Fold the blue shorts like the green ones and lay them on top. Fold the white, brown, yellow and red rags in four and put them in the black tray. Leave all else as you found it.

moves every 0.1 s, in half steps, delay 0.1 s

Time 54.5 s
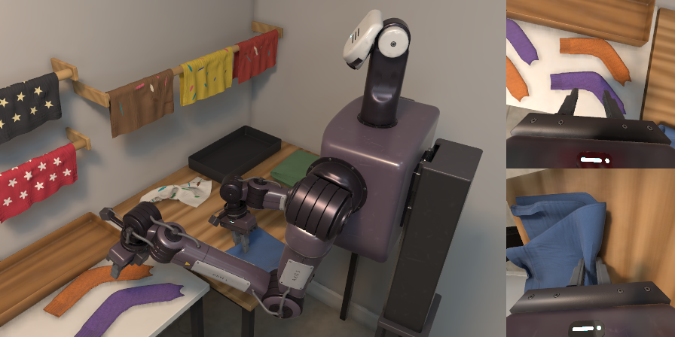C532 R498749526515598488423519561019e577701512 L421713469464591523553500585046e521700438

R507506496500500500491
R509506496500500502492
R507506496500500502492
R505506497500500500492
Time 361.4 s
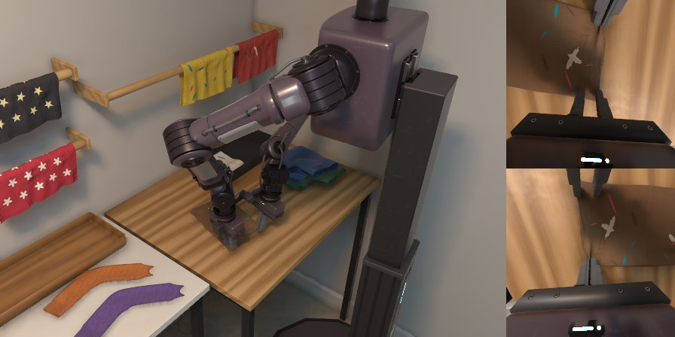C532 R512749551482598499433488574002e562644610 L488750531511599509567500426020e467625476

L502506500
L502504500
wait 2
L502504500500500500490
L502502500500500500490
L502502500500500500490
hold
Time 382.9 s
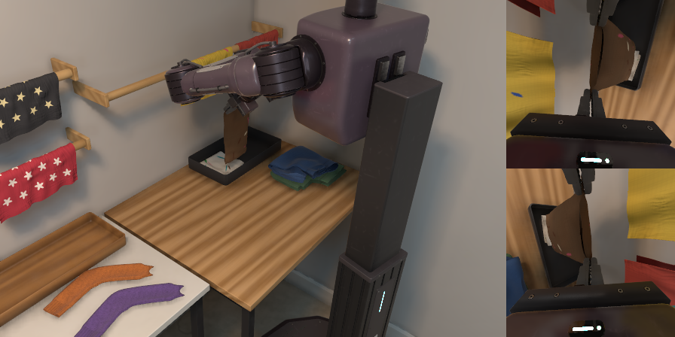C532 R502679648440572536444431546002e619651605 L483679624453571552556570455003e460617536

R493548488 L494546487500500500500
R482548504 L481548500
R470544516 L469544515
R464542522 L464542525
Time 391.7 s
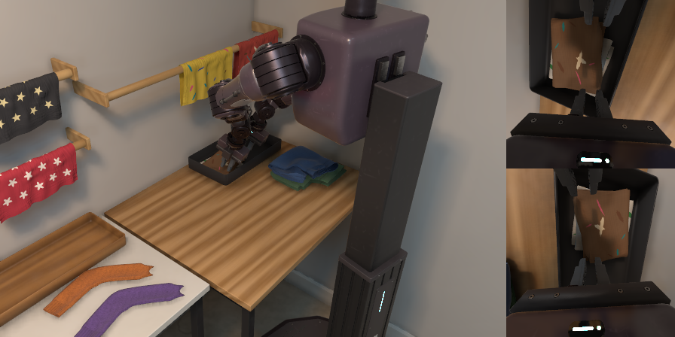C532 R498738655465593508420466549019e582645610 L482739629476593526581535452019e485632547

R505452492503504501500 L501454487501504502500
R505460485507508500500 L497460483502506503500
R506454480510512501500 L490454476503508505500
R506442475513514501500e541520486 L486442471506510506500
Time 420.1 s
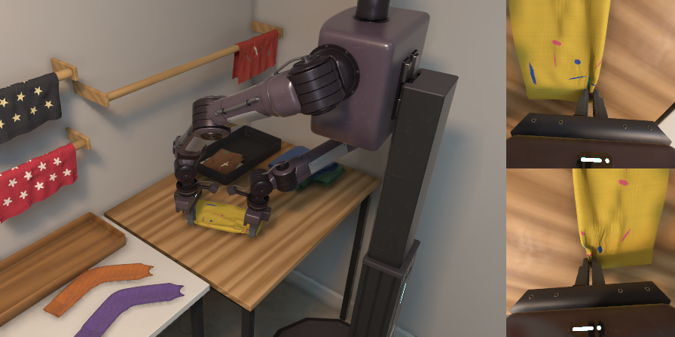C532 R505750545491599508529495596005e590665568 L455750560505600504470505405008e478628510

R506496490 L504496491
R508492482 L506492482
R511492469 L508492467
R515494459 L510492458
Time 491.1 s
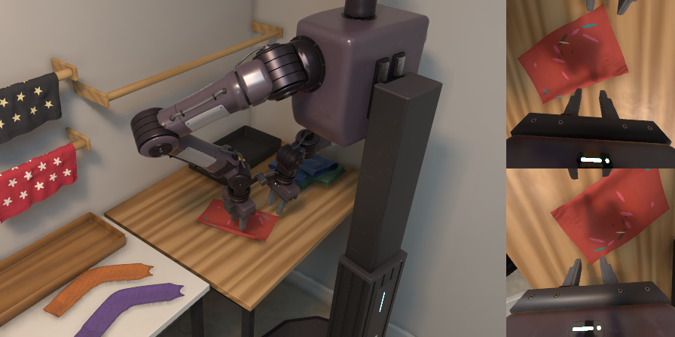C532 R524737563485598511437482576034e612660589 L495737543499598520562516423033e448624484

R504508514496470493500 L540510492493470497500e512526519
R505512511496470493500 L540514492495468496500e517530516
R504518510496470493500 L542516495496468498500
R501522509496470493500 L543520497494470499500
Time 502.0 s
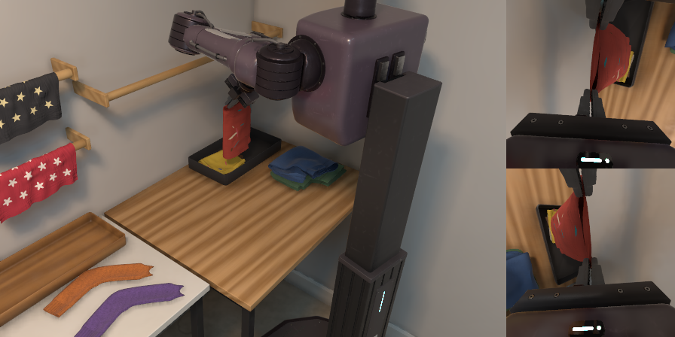C532 R503673647447577535440437549004e602658594 L484672623458577547561563452003e463587546

hold
L500498496
R498496497
hold
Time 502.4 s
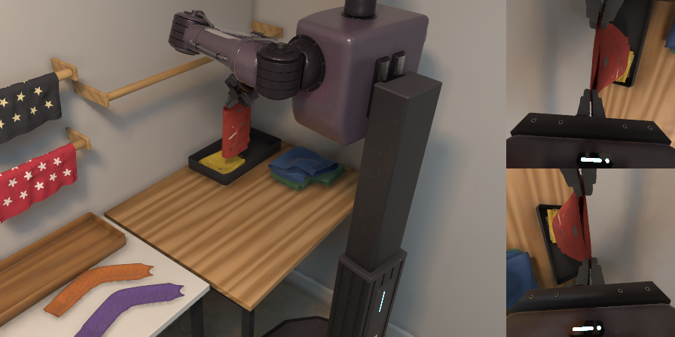C532 R503673647448577535440437549004e602658594 L484672623458577547561563452003e463587546

R500498496 L500498496
hold
hold
hold
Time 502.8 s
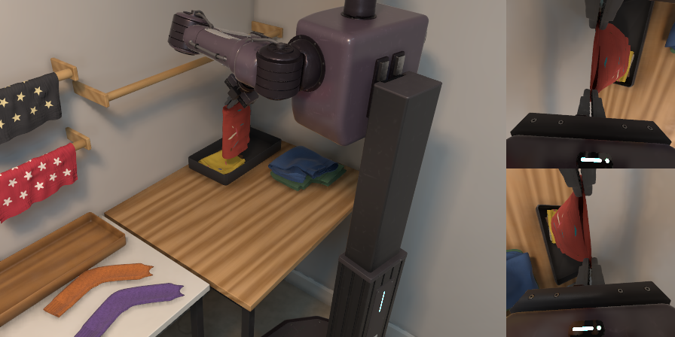C532 R503673647448577535440437549004e602658594 L484672623458577547561563452003e463587546

hold
hold
hold
hold
hold
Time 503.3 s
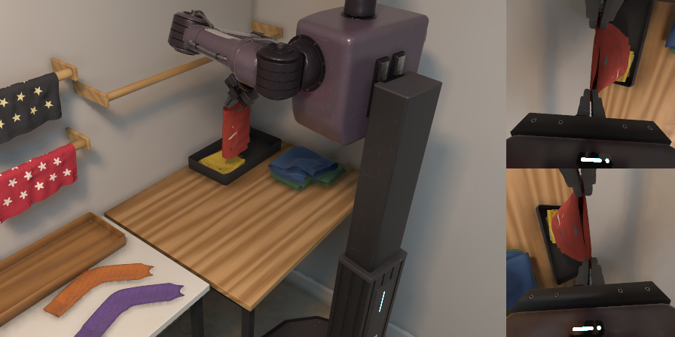C532 R503673647448577535440437549004e602658594 L484672623458577547561563452003e463587546

R495506491500498500500 L495508491501498502500
R487518487500496500500 L491520485501496502500
R481532488502494499500 L487532482500494500500
R478540490502492499500 L485540483500492500500
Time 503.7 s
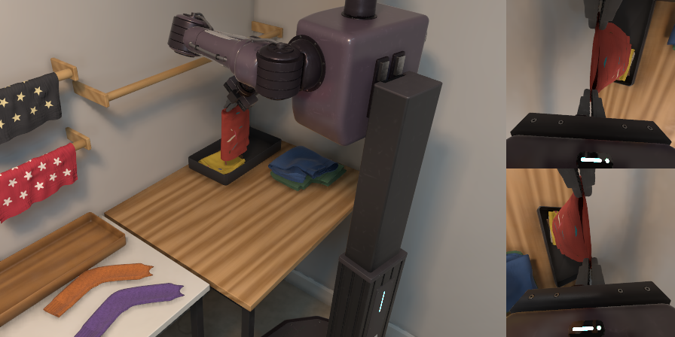C532 R501676645447578534439437548004e603658595 L483676622456577547561564453003e462588546

R477544498500492500500 L483546492498494501500
R480546505 L480546503500496500500e507520503
R480544513 L478542514500500500500
R477538516501504502500 L474538518500504500500
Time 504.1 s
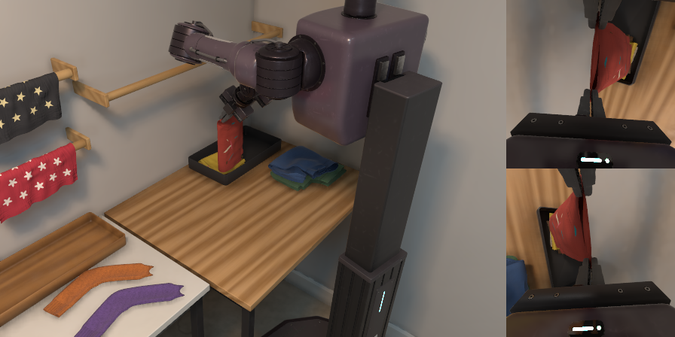C532 R496686646446578532436438545004e606656599 L478686622454577544563563455003e463593546

R475534520500506500500 L470536521500506500500
R475532520500506500500 L468532524502506499500
R473530521500504500500 L468532524
R474532523499504498500 L468532524499504498500
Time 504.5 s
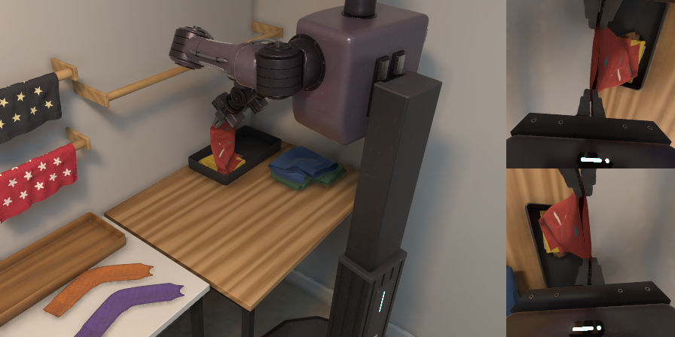C532 R490694651447578534438438548004e603654602 L472694627456577546562563453003e463597546

R472532524 L472532527499504498500
R472532524500504500500 L472532527499504498500
R474530526499502498500 L472532524e522520517
R472530524 L471530525499500498500
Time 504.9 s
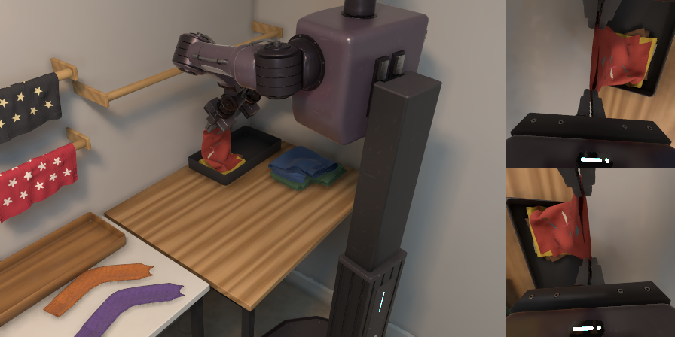C532 R484702657449579534438439550004e596652604 L465702634458578546561562451003e465601547

R472530524499500498500 L471532525498500497500
R471530525 L471532525
R474528523499500498500 L474528523499500498500
R479522520 L478522518
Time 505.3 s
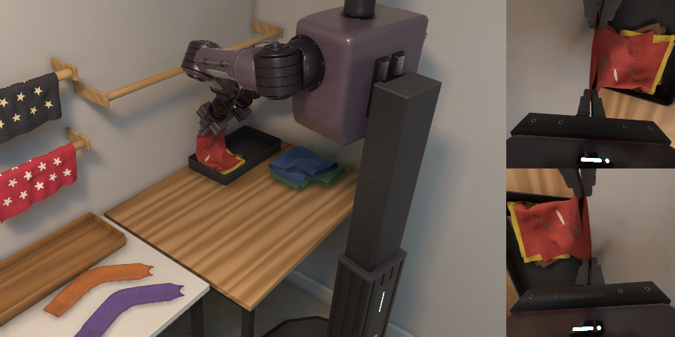C532 R477710664450580533438440550004e585649606 L458710640460580545562560450003e470606550

R484516512499500498500 L484514512e522532505
R490510506 L491510508e517528501
R497504502 L494504501e513518502
hold
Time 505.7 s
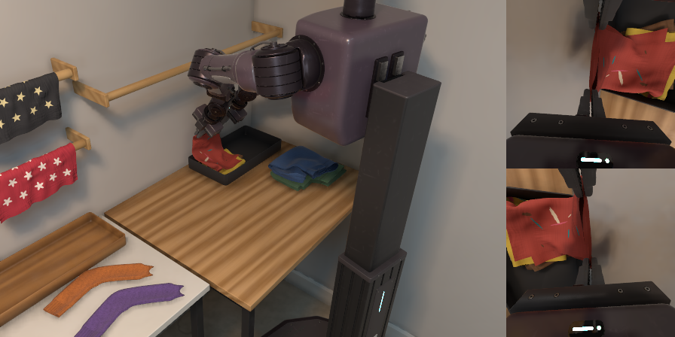C532 R473714667451581532437441551004e578646607 L455714644460580545562560449003e474612551

R501496497 L500496496500500500500
hold
hold
hold
R508488490 L508488490
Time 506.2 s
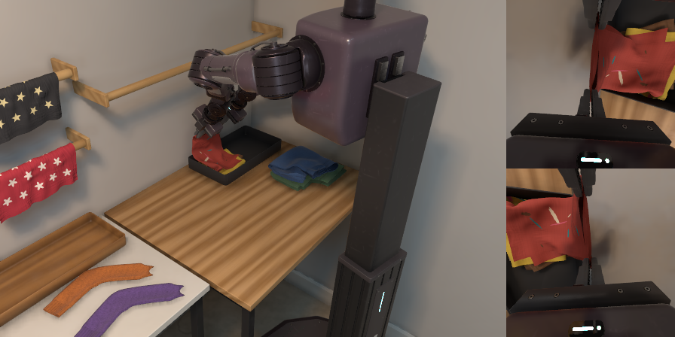C532 R473713667451581533437441551004e577645607 L455714644460580545562560449003e474613551

R517478482 L517478482
R529466475 L526466474
R535458469503502501500 L534458467
R536454466 L536454466502500499500
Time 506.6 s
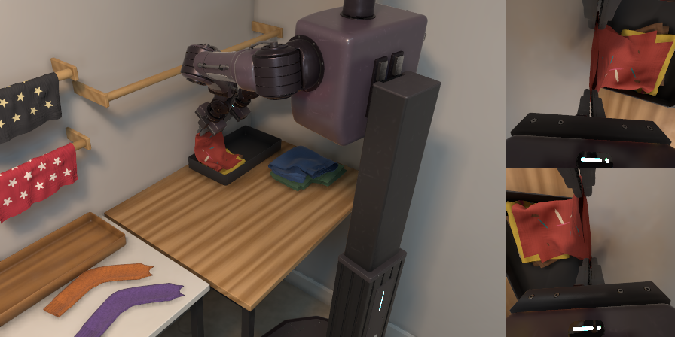C532 R478708663451581533437441551004e583648607 L459708640460580545562560449003e470609549

R534454467501500502500 L535456465
R532456468 L534456467
R534456467 L534456467e486472492
R535456469e526514482 L532454468
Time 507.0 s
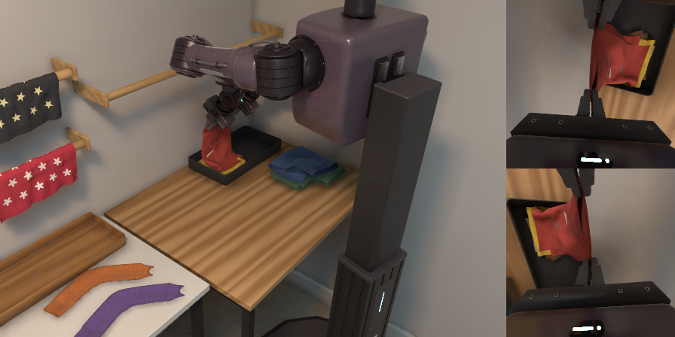C532 R485698656450580534438440550004e594652605 L467698633460580546563560450003e463602545

R535454469 L534454467
R531452469 L531452469
R525446473 L527446472
R521440473499498498500 L521440473499498498500
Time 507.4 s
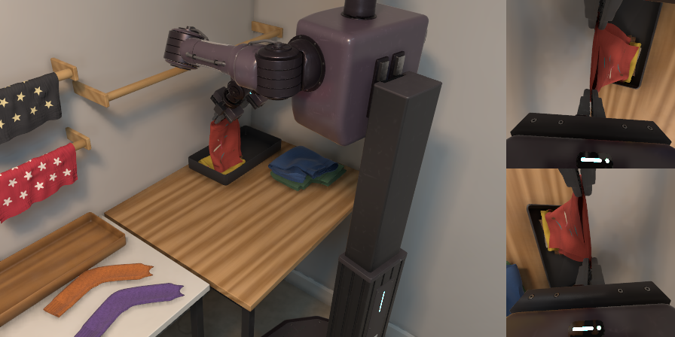C532 R492688650450580534438440550004e600655600 L474688626460580546563560450003e460596543

R517436473 L517436473e493466493
R512446474499498498500e455510469 L514448473497498499500
R507462472498496497500 L512462469497496499500
R498476466498494497500 L505476462498494497500
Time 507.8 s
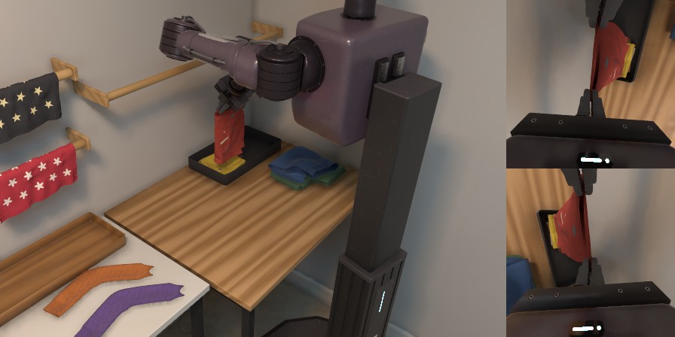C532 R496675644451581533436441550004e596659594 L477676621461581544564559450003e458589541

R490488457498494497500 L497488453498492497500
R482492448498494497500 L487492445498492497500
R475494440499494494500 L480494437498492497500
R469494434499494494500 L476496430498492497500
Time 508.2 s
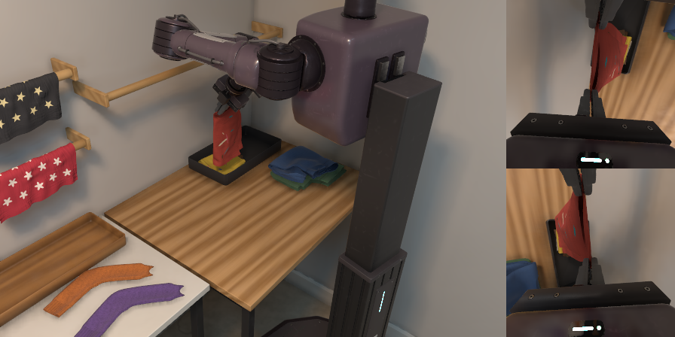C532 R493673635451582529433443547004e588660587 L476673610460582541568556453003e454587536

R465494432498494497500 L474496427498494497500
R468496433498492497500 L475498429495494496500e476478454
R470498436498492497500 L478498434495492496500e483468457
R475500440498492497500 L481500439498492497500e483482457
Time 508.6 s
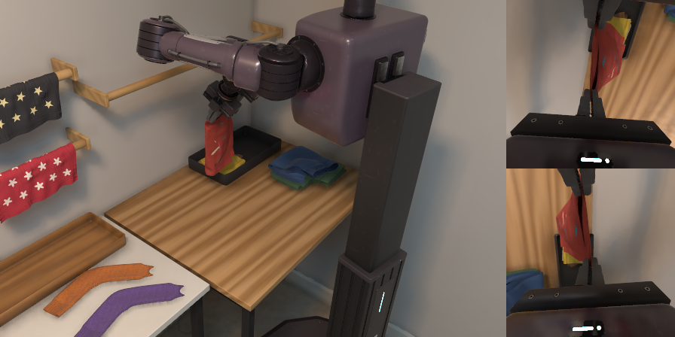C532 R485672620453584525428446544004e582660582 L469672595461584537572553455003e447585525

R478504445497492495500 L484506439498492497500
R478508445497492495500 L485510441497492495500
R478514445497492495500 L485514441497492495500
R478520445498492497500 L486518443497492495500
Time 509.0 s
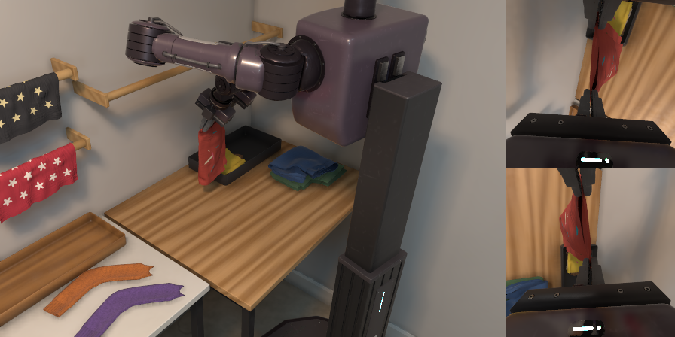C532 R479674608455587521424450541004e577659578 L465674581462586533577549459003e443583514

R479520447498492497500 L487522445497492495500
R483522454498494497500 L489522448496492498500
R487520459498494497500 L492520456498494497500
R493516469498496497500 L494516468498496497500
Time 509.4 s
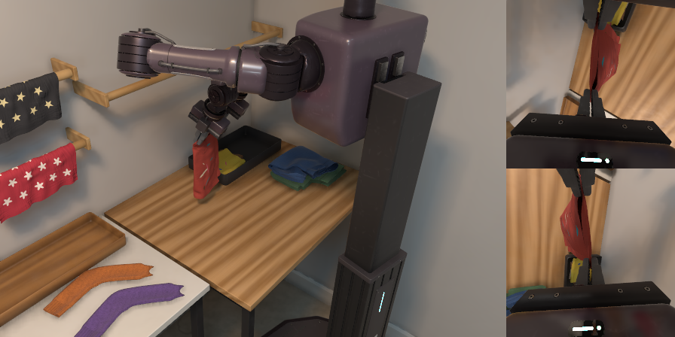C532 R474679597457588517420453537004e576658580 L462679569463588529580546463003e441586503

R494508478499498498500 L498510478
R498504489500498500500 L500504488500498500500
L502500496
hold
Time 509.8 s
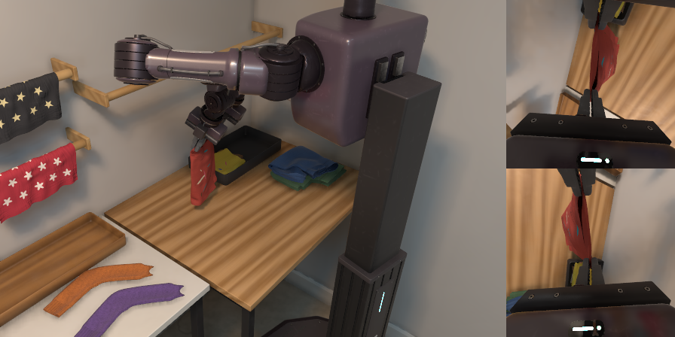C532 R472681593457589516419455536004e575658581 L460681565464589528582545464003e440587497

hold
hold
hold
hold
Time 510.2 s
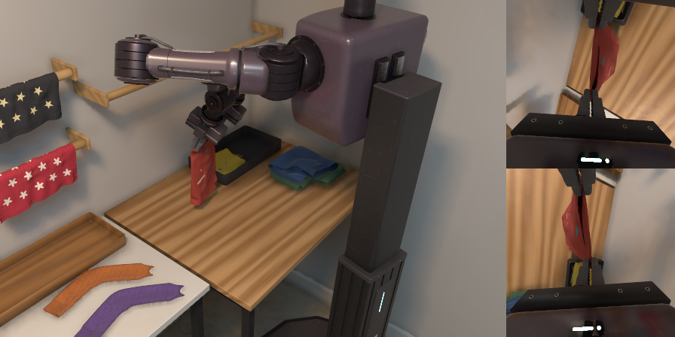C532 R472681593457589516419455536004e575658581 L460681565464589528582545464003e440587497

R504498500 L506498501
hold
hold
hold
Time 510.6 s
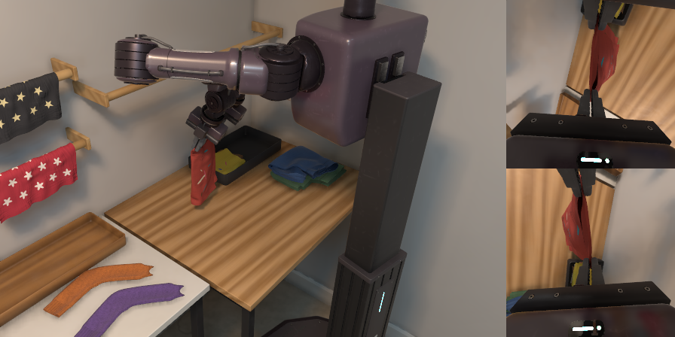C532 R473681593457589516419455536004e575658581 L461681566464589528582545464003e440587497

hold
L502498499
R505504497 L505504497
R509514492499498498500 L509514492497498499500
R516526488 L517526485
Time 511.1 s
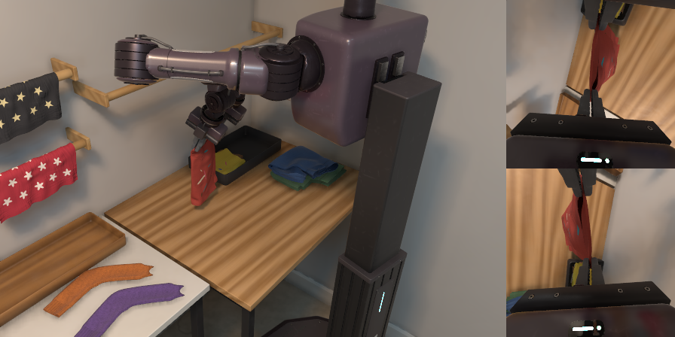C532 R473682592457589516419455536004e576658581 L461682565464589528582545464003e440588497

R523538484498498497500 L523538481497498499500
R528544480498498497500 L529544478496498498500
R530546479498498497500 L530546479497498495500
R531546481497498495500 L533544482
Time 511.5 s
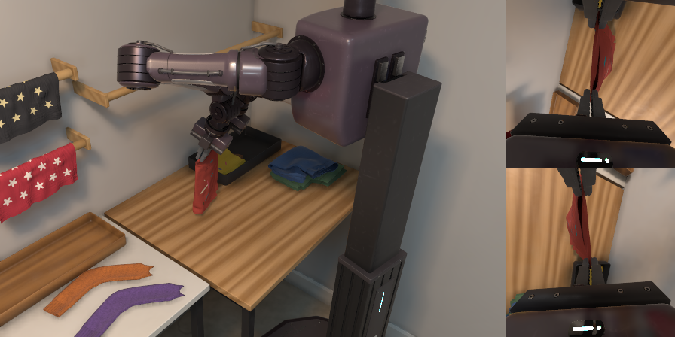C532 R477690589459590514417457535004e581659584 L465690561464590525583543464003e440592500

R534546483 L536544482498500497500
R537544487498500497500 L536544485497500495500
R539542488497500495500 L538542489499500494500
R538542486497500495500 L541542487
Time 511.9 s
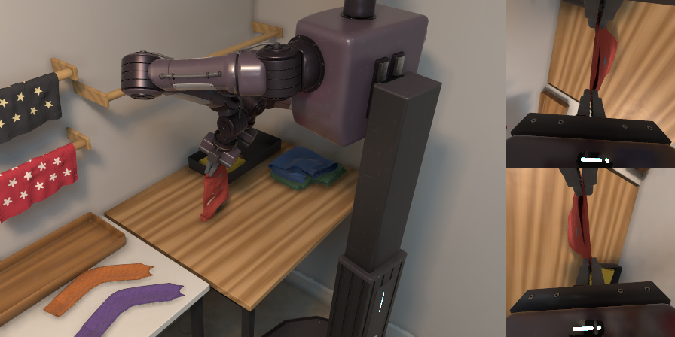C532 R484700585462592512415460535004e588660587 L472700558467592523585539464003e441599503

R538544486 L540544485499500498500e510530527
R538544486499500498500 L538542486498500497500e510528524
R538542486499500498500 L538542486e512528523
R538542486499500498500 L537542484
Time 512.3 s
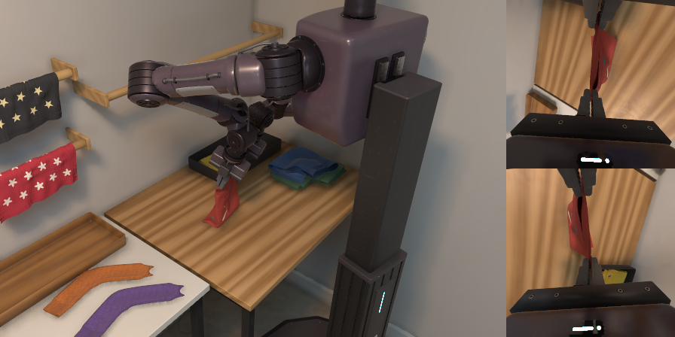C532 R491710582465593511414463536004e596660590 L480710555470593522586536464003e443606508

R538542486499500498500 L540542485499500498500
R540542485499500498500 L540542485
R539542483499500498500 L539540483501500497500
R537542484499500498500 L537540484501500497500
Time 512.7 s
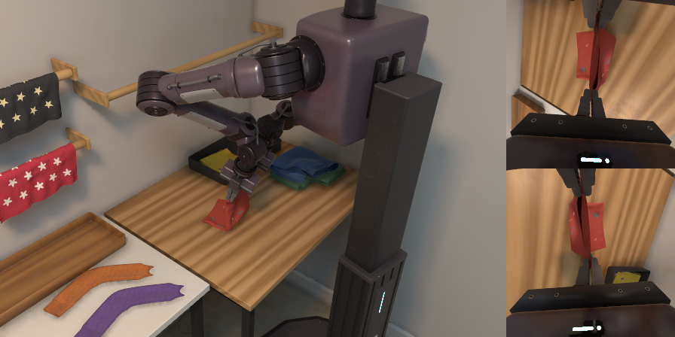C532 R500720579466594510414465537004e602658595 L488720552471593521586535463003e446614513

R537542484499500498500 L537542484499500498500e518538506
R540542485499500498500 L539542483498500497500e518542498
R540542485499500498500 L539542483
R539542483499498498500 L539542483499500498500
